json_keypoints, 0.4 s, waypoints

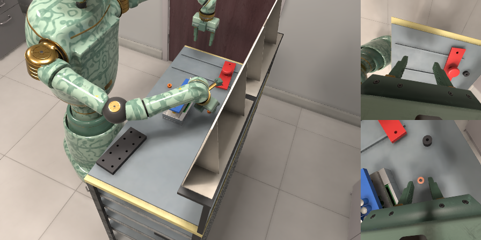R 642 23 48, 13 48 -86, 97 -26 0, 38. L 484 332 129, -1 -1 -100, 100 -1 -1, 65. Base. Camera 845 -808 984, -23 59 -77, 91 41 4
{"right": {"points": [626.4, -35.1, 151.4, 614.2, 30.6, 47.7, 669.9, 15.6, 47.6]}, "left": {"points": [484.9, 333.4, 248.8, 526.9, 331.9, 128.6, 441.5, 332.8, 129.0]}, "base": [0.0, 0.0, 0.000]}

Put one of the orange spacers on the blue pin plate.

{"right": {"points": [628.9, -21.2, 128.0, 616.6, 44.4, 24.2, 672.4, 29.4, 24.2]}}
